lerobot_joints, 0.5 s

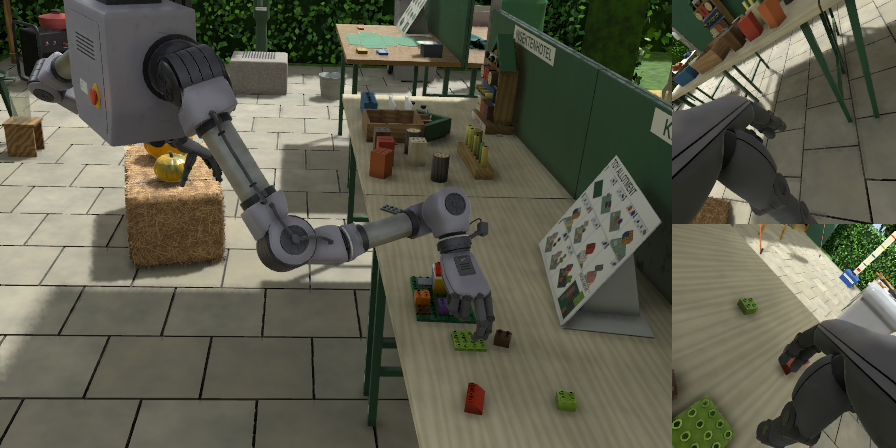R joints 12 34 83 -3 -100 93, 422 -609 90, 0 1 -100, -22 -98 -1, 69, tips 15 5 124, 24 89 125, 5 89 125, -11 40 66, -27 38 59. L joints -39 59 111 24 -30 37, 344 484 26, 0 0 -100, -100 0 0, 96, tips 15 12 123, 26 -105 124, 5 -106 125, -16 -106 122, -40 -102 103. Torso joints 490. Base. Camera -470 -1468 819, 51 76 -40, 84 -54 4
{"right_j1.pos": 12.2, "right_j2.pos": 34.2, "right_j3.pos": 82.7, "right_j4.pos": -3.3, "right_j5.pos": -100.1, "right_j6.pos": 93.2, "right_grip.pos": 72, "right_thumb_x.pos": 15.4, "right_thumb_y.pos": 4.7, "right_thumb_z.pos": 124.1, "right_index_x.pos": 24.4, "right_index_y.pos": 89.1, "right_index_z.pos": 125.1, "right_middle_x.pos": 5.0, "right_middle_y.pos": 89.2, "right_middle_z.pos": 125.2, "right_ring_x.pos": -11.3, "right_ring_y.pos": 40.3, "right_ring_z.pos": 66.2, "right_little_x.pos": -27.0, "right_little_y.pos": 37.6, "right_little_z.pos": 59.3, "left_j1.pos": -39.3, "left_j2.pos": 58.9, "left_j3.pos": 110.6, "left_j4.pos": 24.0, "left_j5.pos": -29.9, "left_j6.pos": 37.1, "left_grip.pos": 100, "left_thumb_x.pos": 15.0, "left_thumb_y.pos": 12.0, "left_thumb_z.pos": 123.1, "left_index_x.pos": 25.9, "left_index_y.pos": -105.4, "left_index_z.pos": 124.4, "left_middle_x.pos": 5.0, "left_middle_y.pos": -106.2, "left_middle_z.pos": 125.3, "left_ring_x.pos": -16.1, "left_ring_y.pos": -106.3, "left_ring_z.pos": 121.7, "left_little_x.pos": -39.7, "left_little_y.pos": -102.0, "left_little_z.pos": 103.2, "t1.pos": 489.9, "forward.pos": 0.0, "left.pos": 0.0, "turn_left.pos": 0.0}

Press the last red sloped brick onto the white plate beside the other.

{"right_j1.pos": 14.8, "right_j2.pos": 41.7, "right_j3.pos": 70.9, "right_j4.pos": 5.3, "right_j5.pos": -103.4, "right_j6.pos": 108.1, "right_grip.pos": 72, "right_thumb_x.pos": 15.3, "right_thumb_y.pos": 4.5, "right_thumb_z.pos": 124.1, "right_index_x.pos": 24.4, "right_index_y.pos": 89.6, "right_index_z.pos": 125.2, "right_middle_x.pos": 5.0, "right_middle_y.pos": 89.5, "right_middle_z.pos": 125.1, "right_ring_x.pos": -11.4, "right_ring_y.pos": 40.3, "right_ring_z.pos": 66.3, "right_little_x.pos": -27.3, "right_little_y.pos": 37.7, "right_little_z.pos": 59.5, "left_j1.pos": -39.2, "left_j2.pos": 58.8, "left_j3.pos": 110.6, "left_j4.pos": 24.0, "left_j5.pos": -30.0, "left_j6.pos": 37.0, "left_grip.pos": 100, "left_thumb_x.pos": 15.0, "left_thumb_y.pos": 11.9, "left_thumb_z.pos": 123.1, "left_index_x.pos": 25.9, "left_index_y.pos": -105.4, "left_index_z.pos": 124.4, "left_middle_x.pos": 5.0, "left_middle_y.pos": -106.2, "left_middle_z.pos": 125.3, "left_ring_x.pos": -16.1, "left_ring_y.pos": -106.3, "left_ring_z.pos": 121.7, "left_little_x.pos": -39.7, "left_little_y.pos": -102.0, "left_little_z.pos": 103.2, "t1.pos": 489.9, "forward.pos": 0.1, "left.pos": 0.2, "turn_left.pos": 0.0}
